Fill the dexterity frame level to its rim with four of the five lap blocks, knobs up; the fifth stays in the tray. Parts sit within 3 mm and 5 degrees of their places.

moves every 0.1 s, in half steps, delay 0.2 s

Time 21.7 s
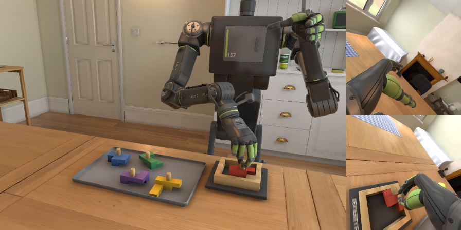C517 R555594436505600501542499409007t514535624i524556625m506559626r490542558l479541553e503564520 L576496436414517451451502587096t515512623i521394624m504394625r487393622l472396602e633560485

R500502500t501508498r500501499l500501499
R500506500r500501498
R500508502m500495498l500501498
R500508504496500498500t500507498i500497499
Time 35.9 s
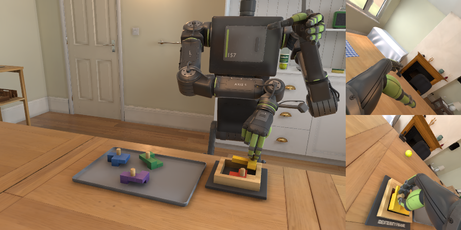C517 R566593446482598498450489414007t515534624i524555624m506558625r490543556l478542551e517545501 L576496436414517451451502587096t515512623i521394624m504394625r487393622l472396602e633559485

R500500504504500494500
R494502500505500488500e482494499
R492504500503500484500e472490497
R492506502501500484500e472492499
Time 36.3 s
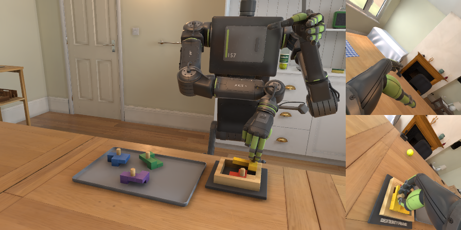C517 R567594446485599499450492414007t515534624i524555624m506558625r490543556l478542551e517545500 L577496436414517451451502587096t515512623i521394624m504394625r487393622l472396602e633560485

R494506504502500490500
R498506504
R498508502502500496500i500499500m499494497
R494510500504500494500
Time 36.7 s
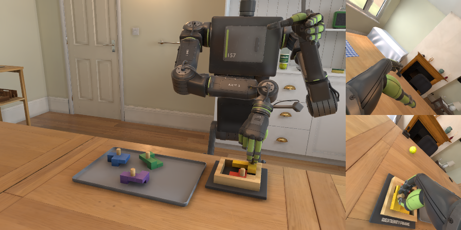C517 R566596446494600501450497414007t515534624i524555624m506558625r490543556l478542551e512543500 L576496436414517451451502587096t515512623i521394624m504394625r487393622l472396602e633559485

R494512498506500494500
R496510500506500494500
R498506502
R498504502
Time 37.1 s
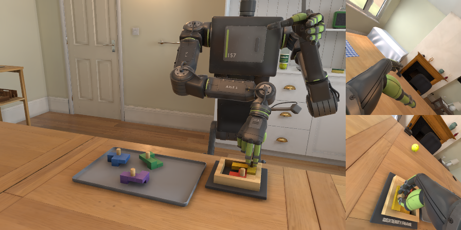C517 R566599445498600504450502414007t515534624i524555625m506557625r490543556l478542551e511545501 L576496436414517451451502587096t515512623i521394624m504394625r487393622l472396602e633560485

R502504502496500508500
R506506504495500516500
R506504504495500512500
hold
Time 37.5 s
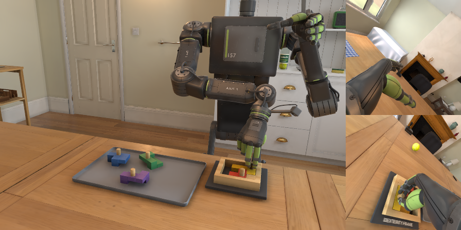C517 R565600446497600504450502414007t515534624i524555625m506557625r490543556l478542551e512545502 L576496436414517451451502587096t515512623i521394624m504394625r487393622l472396602e633560485

R498500504t500508498i499498499
Rt500509498i499497499m500493498
Rt500507498m500495498
Rt500502499i500499500m500498499
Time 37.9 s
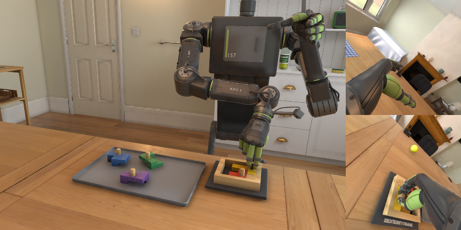C517 R566600446491600501450497414007t515535624i524555625m506558625r490543556l478542551e514545501 L576496436414517451451502587096t515512623i521394624m504394625r487393622l472396602e633560485

Rt500498500i500501500m500501500
Rt500496500i500504500m500503500
Rt500495500i500506500m500505500
Rt500495500i500509500m500506499r500500503l500499501
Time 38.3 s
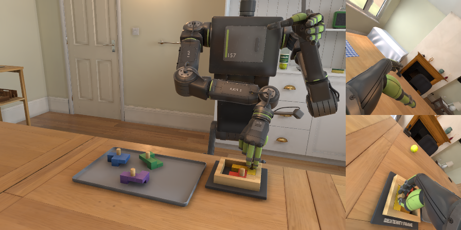C517 R566600446491600501450497414009t515533624i524556625m506559625r490543556l478542551e514545501 L576496436414517451451502587096t515512623i521394624m504394625r487393622l472396602e633560485

Rt500497500m500505500r500499504l501498505
Ri500503500m501502500r500498507l500499504
Rr500499504l500499503
R498490502r499501503l500500502
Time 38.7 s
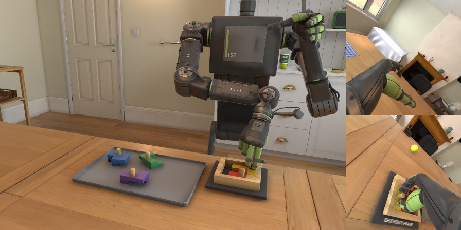C517 R566601446491600502450497414021t515529624i524565625m506565625r490542559l479540554e514545501 L576496436414517451451502587096t515512623i521394624m504394625r487393622l472396602e633560485

R498480502r500500502
R498466502r500500502l500500502
R494456502498500500500t500497500i500503500m500503500
R486450505494502498500r500500502l500500502
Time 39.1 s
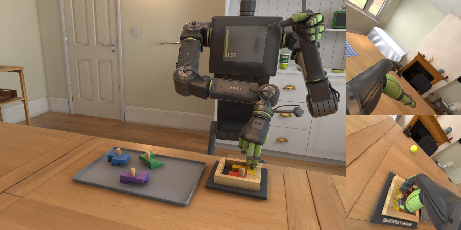C517 R566598446491600501450497414022t515528624i524565625m507565625r490541564l478540557e514545501 L576496436414517451451502587096t515512623i521394624m504394625r487393622l472396602e633560485

R476450505488506497500r500499501e468482497
R460458508480510493500r500499501
R450468510474512491500r500499501
R443474513470514491500l501499501
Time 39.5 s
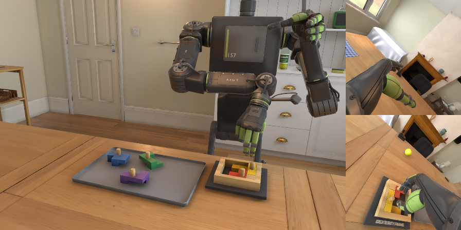C517 R563588446493600495447492415027t514525624i524567625m507568625r490541565l478540559e509542500 L576496436414517451451502587096t515512623i521394624m504394625r487393622l472396602e633560485

R441478513468514491500
R441480513468514491500e439506529
R440480511467514489500e441502531
R440478511467514489500e446504535
